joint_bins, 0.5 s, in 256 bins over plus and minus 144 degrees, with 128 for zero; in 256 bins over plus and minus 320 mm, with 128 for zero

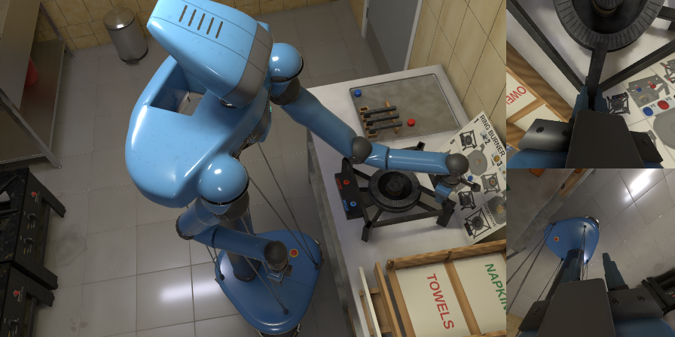R joints 1 -40 140 0 -100 -1, 195 -217 109, 0 0 -100, 0 -100 0, 44. L joints 3 40 63 0 -104 163, 653 243 168, -2 1 -100, 25 97 0, 13. Torso joints 811. Base. Camera 500 -714 1716, -30 47 -83, 92 37 -12

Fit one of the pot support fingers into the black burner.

128 128 128 128 128 128 120 128 128 126 128 130 128 1 128 128 128 128
